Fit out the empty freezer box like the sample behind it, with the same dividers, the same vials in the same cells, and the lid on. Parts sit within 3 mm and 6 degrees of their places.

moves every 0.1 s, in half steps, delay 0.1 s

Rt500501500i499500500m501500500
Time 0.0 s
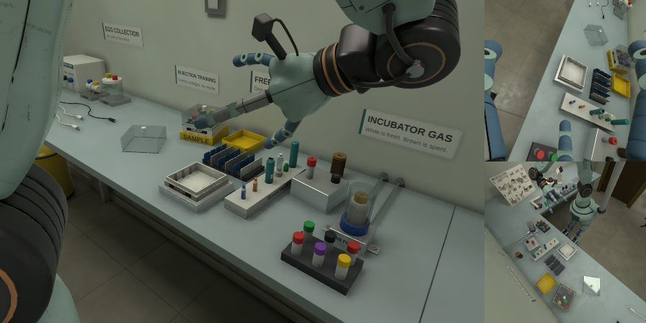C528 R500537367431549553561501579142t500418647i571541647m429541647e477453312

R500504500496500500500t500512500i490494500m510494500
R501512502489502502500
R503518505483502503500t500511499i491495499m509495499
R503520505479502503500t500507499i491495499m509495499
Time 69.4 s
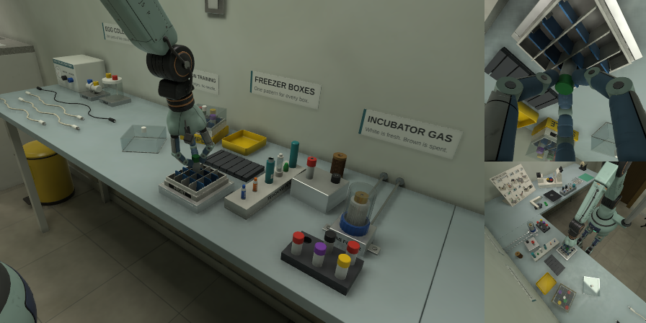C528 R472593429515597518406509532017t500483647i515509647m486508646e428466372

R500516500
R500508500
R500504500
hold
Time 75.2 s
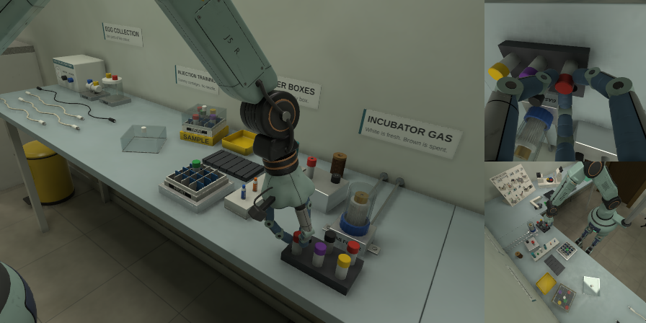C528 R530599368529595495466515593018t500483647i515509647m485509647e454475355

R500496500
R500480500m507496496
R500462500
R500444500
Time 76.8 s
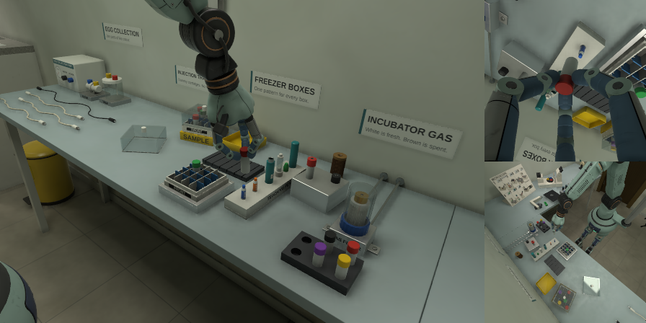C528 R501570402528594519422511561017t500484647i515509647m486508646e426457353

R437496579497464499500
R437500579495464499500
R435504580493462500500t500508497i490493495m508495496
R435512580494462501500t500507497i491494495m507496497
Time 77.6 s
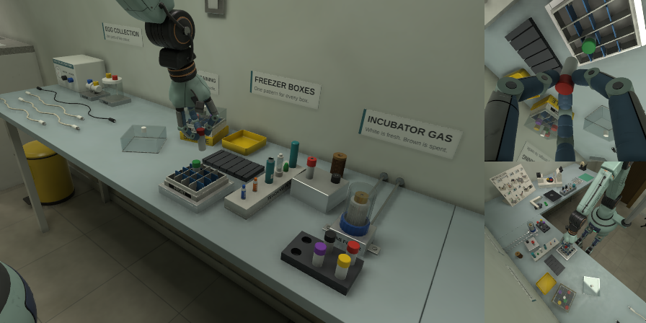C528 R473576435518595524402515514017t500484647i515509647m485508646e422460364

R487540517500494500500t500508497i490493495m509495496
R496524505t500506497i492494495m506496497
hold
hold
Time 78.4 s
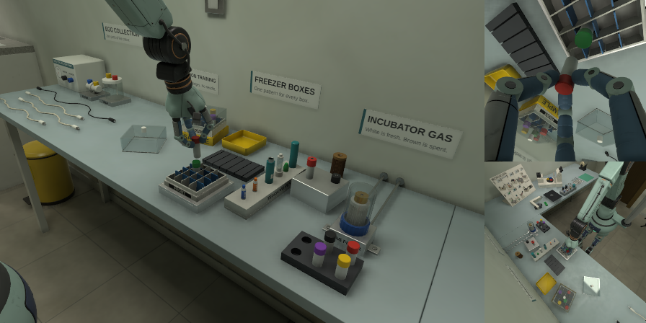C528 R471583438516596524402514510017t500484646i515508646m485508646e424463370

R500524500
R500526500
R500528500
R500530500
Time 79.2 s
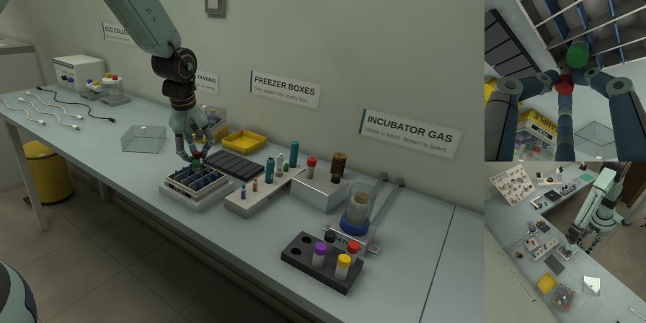C528 R471594438513597521401511510017t500484646i515508646m485508646e429469376

R500506500
hold
Rt500508497i491494495m508496496
Rt500507498i492495496m507496497
Rt500505498i494496497m505497498
Rt500502499i498499499m502499499
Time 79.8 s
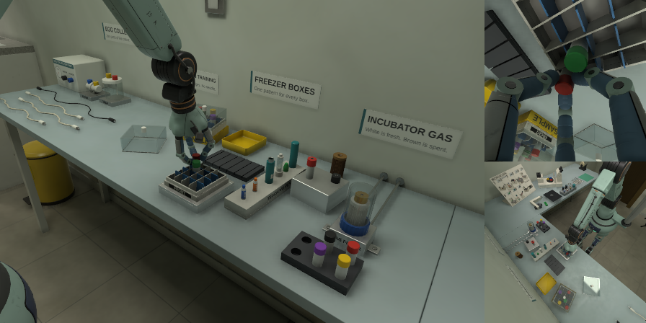C528 R471595438513597521401511510017t500484647i515508646m486508646e430470377

Rt500499500i501500500m499501500
Rt500497500i503501500m497502500
Rt500495500i504502500m496502500
hold
hold
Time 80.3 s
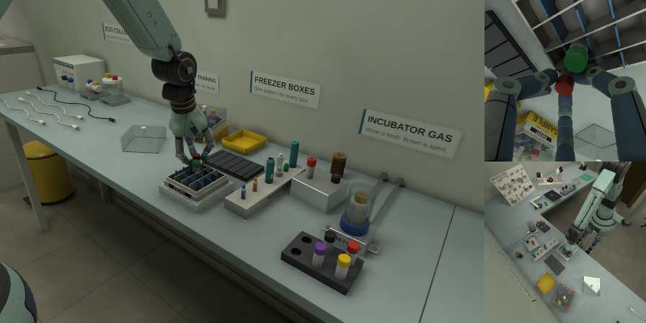C528 R471595438513597521401511510023t500481647i517510646m483510646e430470377

Rm499501500
Rt500499500
R500498500
R500494500m499500500
R500480500
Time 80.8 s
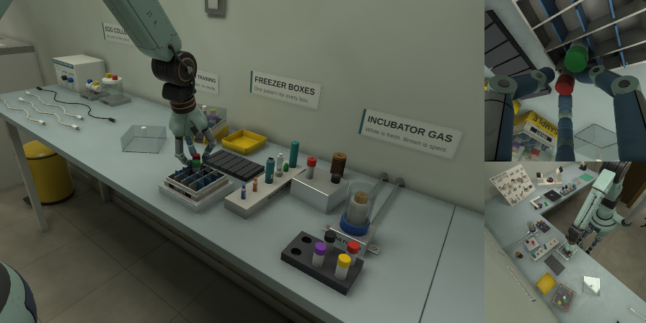C528 R471595438513597521401511510028t500477647i520511647m481511646e430470377

R500460500501502502500
R501436497501506502500
R506418494501514502500
R512404488505528504500
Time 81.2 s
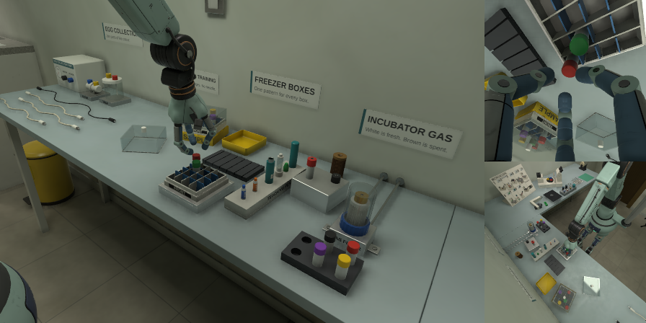C528 R471585438513597521401510513029t500477647i520511647m480511646e427466373

R518396483509544507500
R524402477510558508500
R532406472512568509500
R539418463514570508500
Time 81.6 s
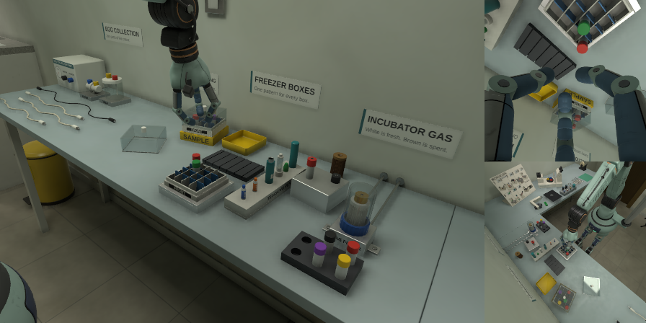C528 R475563434515596522412503548029t500477647i520511647m480511646e420458362

R545424458514570508500
R551434452514570508500
R556442449516570507500
R561450446516570507500
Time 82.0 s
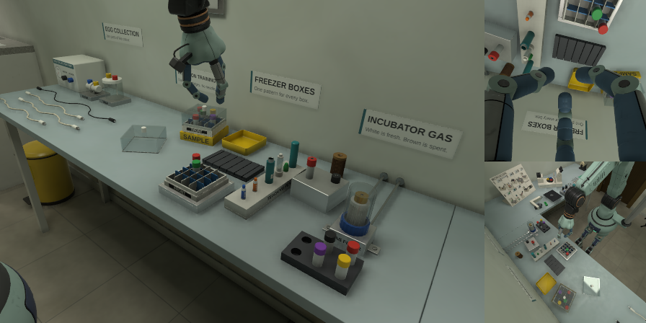C528 R486547424521595523448491585029t500477647i520511647m480511646e416454353

R565454441515572510500
R567466440515572510500
R569472436515572510500
R571482435515570510500
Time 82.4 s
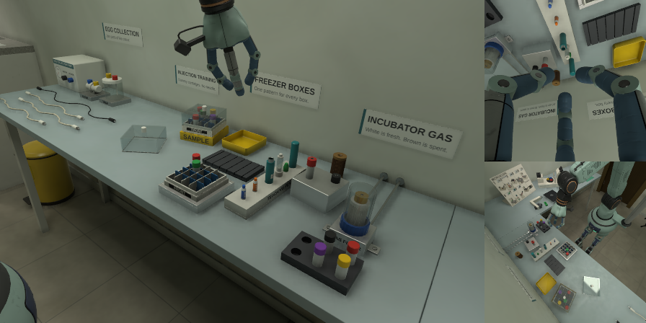C528 R500538412527594522500478597029t500477647i520511647m480511646e416453349

R573488434515570510500
R573498434514572508500
R573504434516572507500
R573512434516570507500
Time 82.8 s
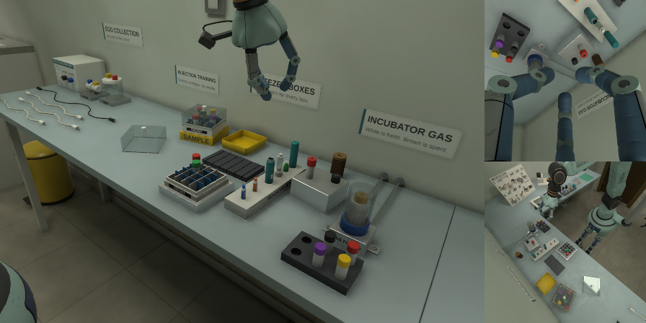C528 R516536397530594517550469581029t500477647i520511647m480511646e421454348

R572520432518570508500
R569528436517572509500
R569536439517572509500
R563544442516570511500
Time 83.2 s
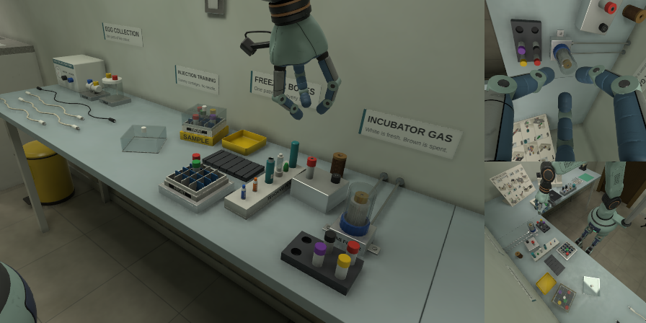C528 R531541383531594513586466539029t500477647i520511647m480511646e430458348

R560550444514568515500
R557556450513566518500
R551560456511564519500
R545564462509564520500
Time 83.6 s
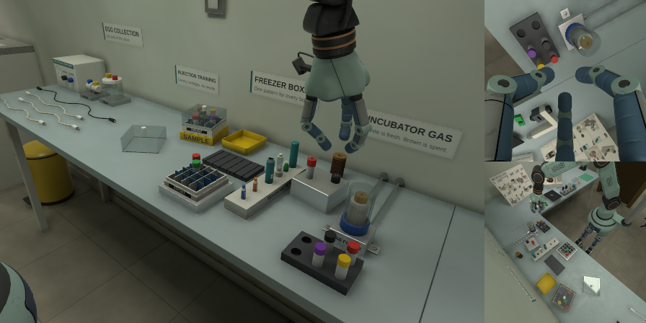C528 R544552371525597509597476489029t500477647i520511647m480511646e445465348

R540570465506562522500
R536580470504560523500
R533590474501556522500
R524590481500540516500
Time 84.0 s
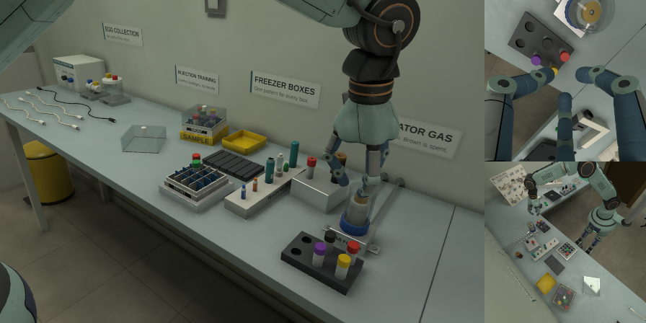C528 R552569364510599505584494446029t500477647i520511647m480511646e461479347

R515588489499528510500
R506572494
R503552498500506500500
R502528499
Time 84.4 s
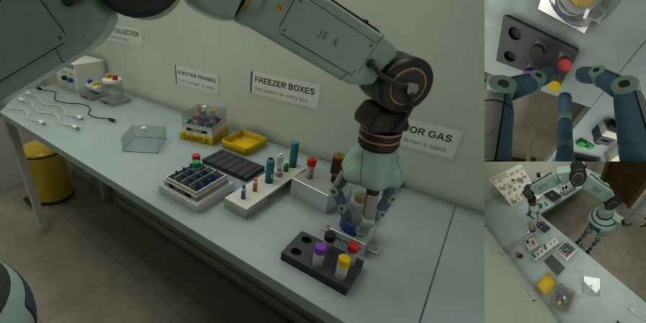C528 R554586362504600503573499432029t500477647i520511647m480511646e471492347

hold
hold
hold
hold
R501520502500498500500
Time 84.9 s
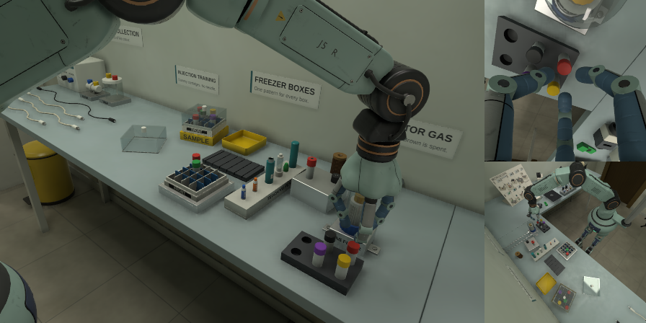C528 R555588362504600503573499431029t500477647i520511647m480511646e472493347

R501538502
R501542502
R500532500
R497528499
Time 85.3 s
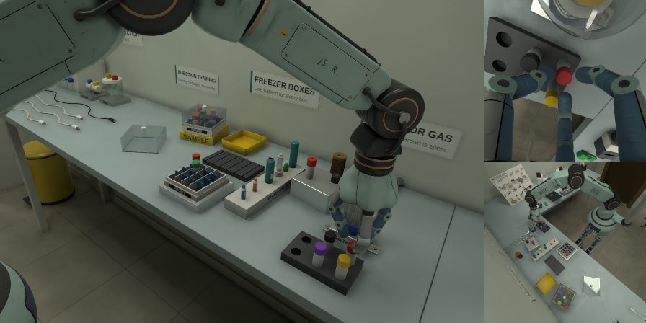C528 R555595362504600503573499432029t500477647i520511647m480511646e473496347

R500524500
R500514500
R500504500
hold
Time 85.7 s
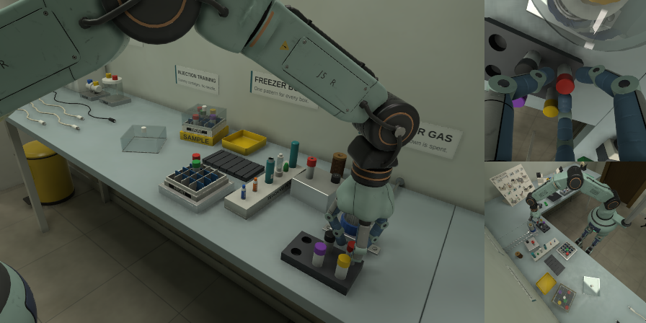C528 R555599362504600503573499432029t500477647i520511647m480511646e474498348

hold
Rt500506500i496498500m504498500
hold
Rt500506500i496498500
Rt500506500i495498500m504498500
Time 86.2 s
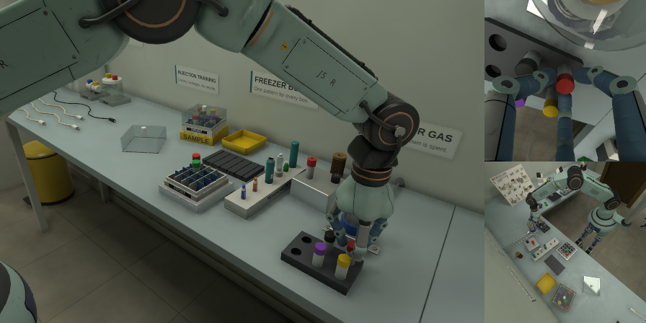C528 R555599362504600503573499432023t500481647i517510647m482510646e474498348

Rt500506500i495498500m504498500
Rt500502499i498499499m501499499
Rt500504497i494496496m505497497
Rt500507496i490494494m510494495
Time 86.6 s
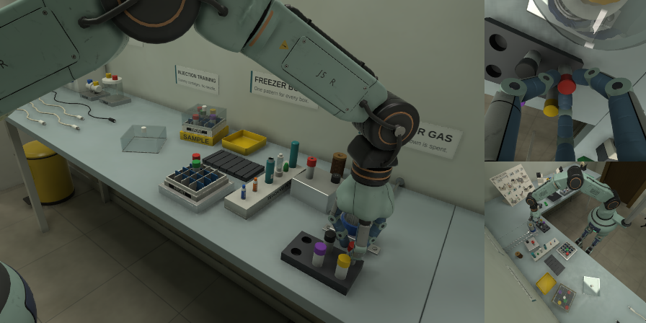C528 R555599362504600503573499432018t500485648i515509648m484509647e474498348

R500498500t500509495i489493494m511494494
R500482500
R500462500t500508496
R500444500
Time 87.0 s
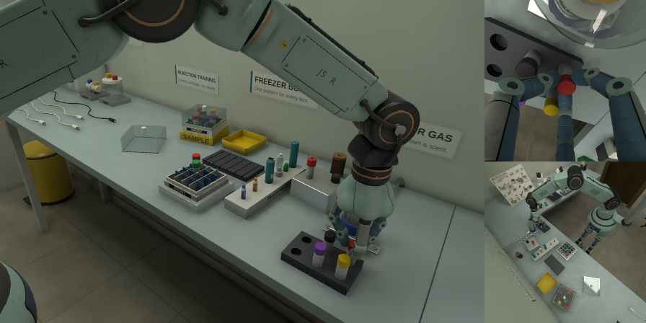C528 R555598362504600503573499432016t500486646i515508646m485509646e474498348

R500432500
R497420502500500496500
R491408505501498490500
R481400511503496485500
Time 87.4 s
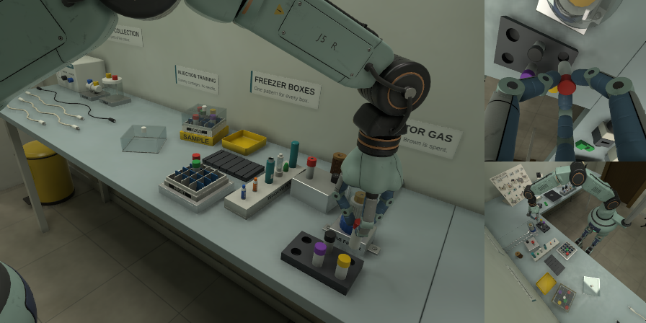C528 R554581362507600503573497432016t500486646i515508646m485509646e467487347

R471400514504496479500
R459404522504494475500
R450410529504494475500
R441420537505494481500
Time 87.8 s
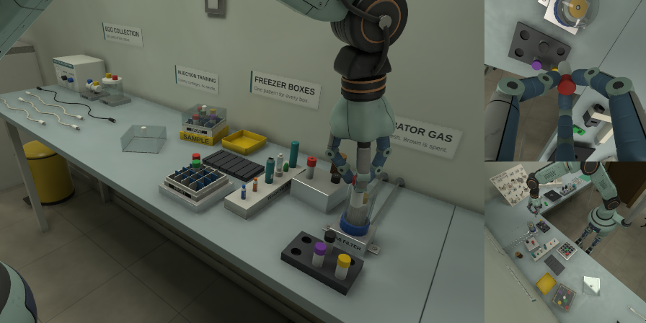C528 R549562365521598506575488434016t500486646i515508646m485509646e454473347

R432432542505494485500
R423446547504494491500
R418458550502494496500
R414470555503492501500
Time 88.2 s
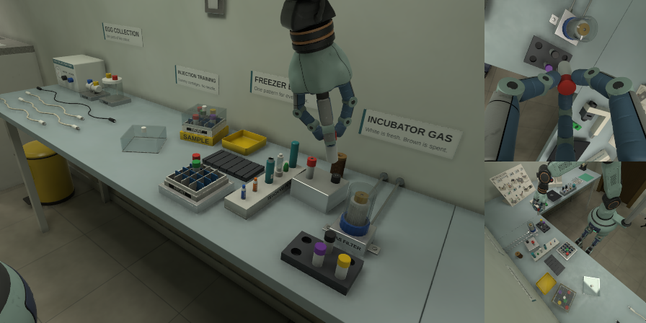C528 R535547374533594511575481437016t500486646i515508646m485509646e434459347

R412482556505492504500
R412494556503494505500
R412502556503494505500
R412510556504492507500
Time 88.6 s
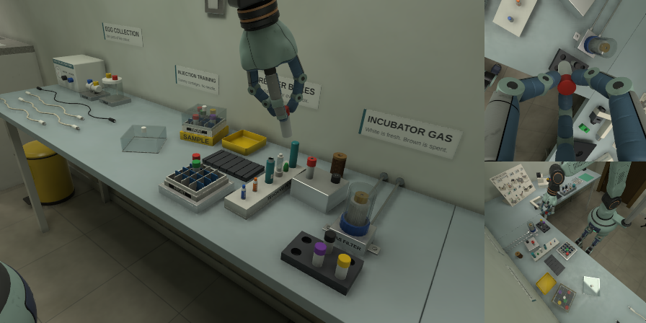C528 R516542386531594514579483441016t500486646i515508646m485509646e420453346

R412518556504492507500
R414526555502492508500i488495494m510494495
R415532557501492509500
R417540556496492514500
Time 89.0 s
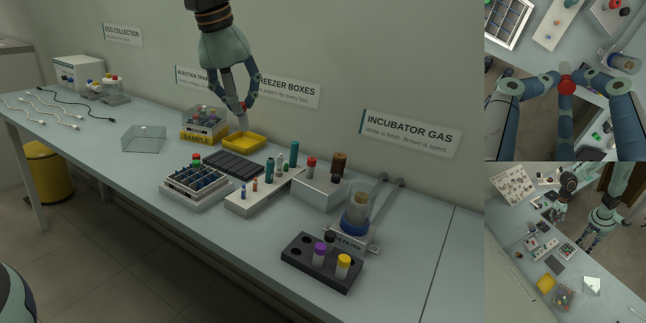C528 R497546398527595518582487445016t500486646i515508646m485509646e412451345

R421546551494494517500
R425554551492494518500
R429560549490494518500
R436568545487494517500
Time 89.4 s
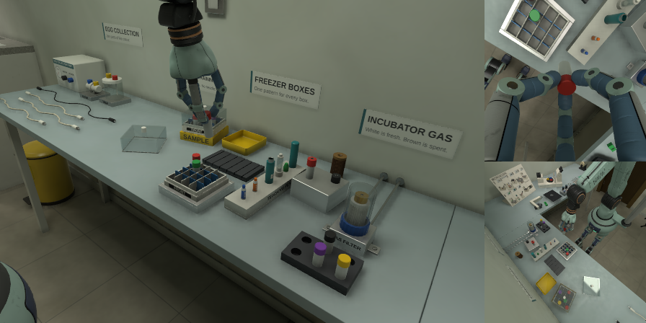C528 R479556410516598515586494449016t500486646i514509646m485509646e413452349

R442576539486494515500
R457580530490496511500
R471574522495498507500
R483562510
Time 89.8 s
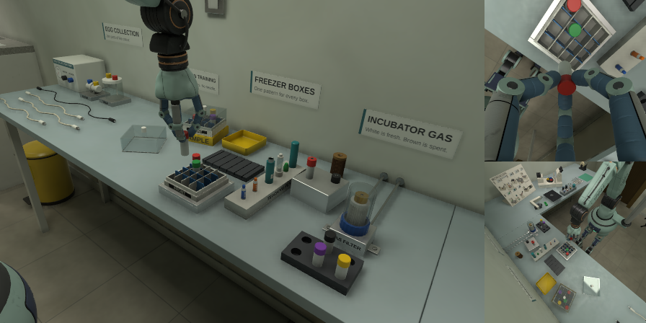C528 R466572418505600505588498453016t500486646i514509646m485509646e419457359

R491546505
R498526501500498500500
R500508500
hold
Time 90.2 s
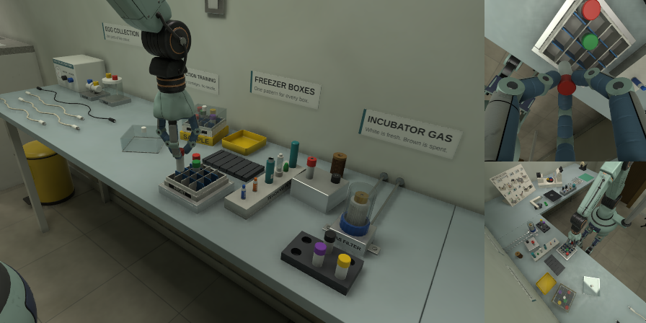C528 R464582420503600504589499454016t500486646i514509646m485509646e423461365

hold
R501510497499502498500
R501520497495502496500
R500524500
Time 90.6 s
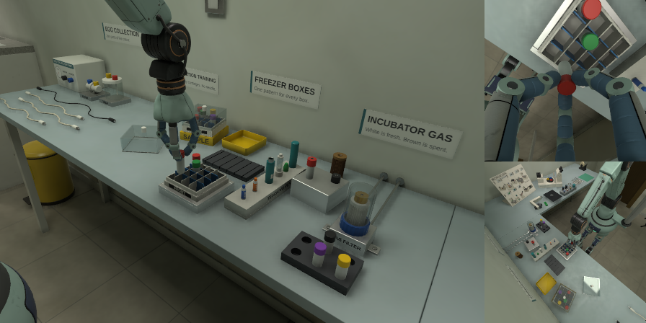C528 R464584419504600503588498453016t500486646i514509646m485509646e423461365

R501524502
R500528500
R500530500
R500528500
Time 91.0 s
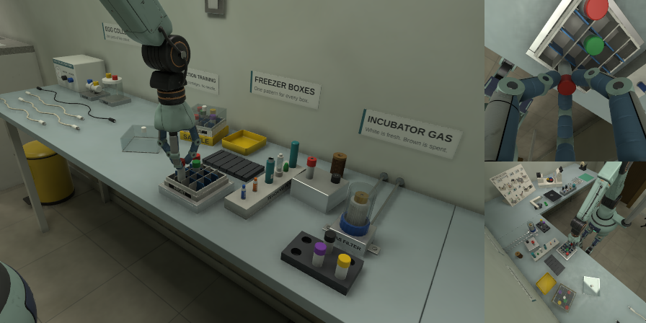C528 R464589419505600502588496453016t500486646i514509646m485509646e425463369

R500526500
R500520500
R500514500
R499506498
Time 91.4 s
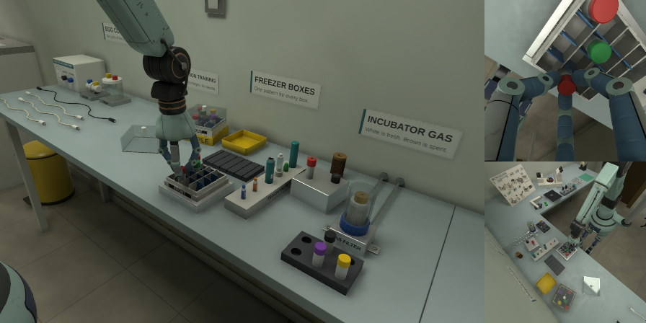C528 R464595419505600502588496453016t500486646i514509646m485509646e427466371

hold
R500500500
hold
Rt500505498i492495496m508496496
Rt500502499i497498499m503498499
Rt500499500i501501500m499500500
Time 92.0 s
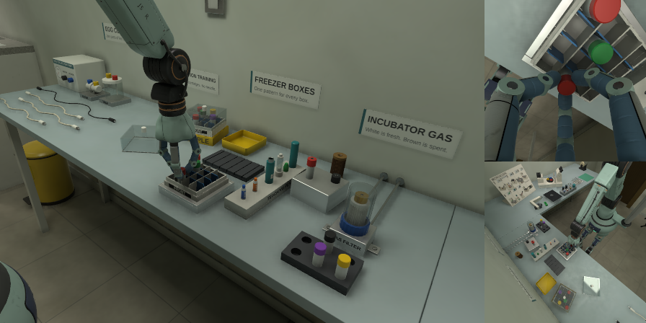C528 R464595419505600502588496453016t500485646i514508646m485509646e427466372

Rt500497500i503502500m497502500
Rt500495500i504503500m496502500
Rm497502500
Rt500496500i502501500m499501500
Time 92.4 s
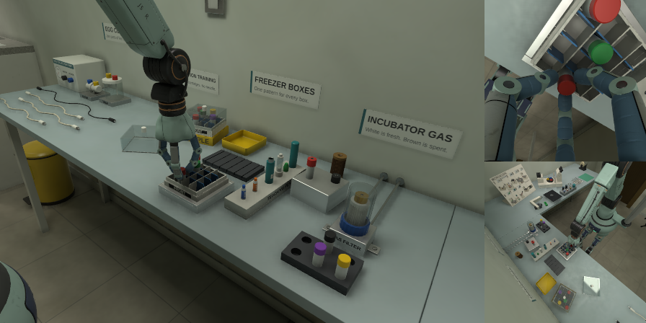C528 R464595419505600502588496453024t500481646i518511646m482510646e427466372

Rt500497500
hold
Ri501500500m499500500
R500496500
R500482500
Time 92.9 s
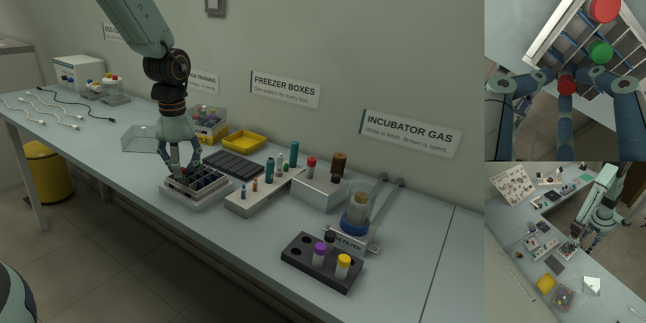C528 R464595419505600502588496453028t500478646i519511646m481511646e427466372

R502466499
R514454487502498499500
R530450473504496495500
R551460456510492489500
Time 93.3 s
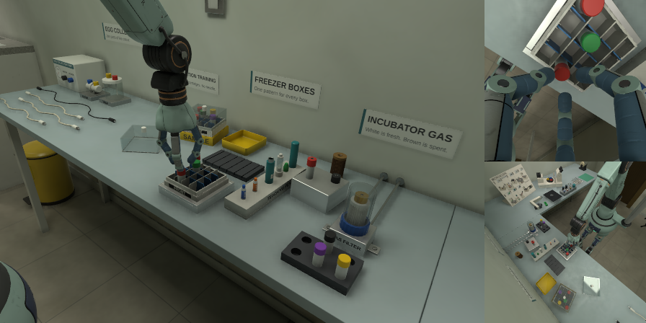C528 R466587418506600503589496454029t500478646i520511646m480511646e425463368

R564472444513488483500
R572482437515484478500
R575488435512480477500
R579490433507480480500
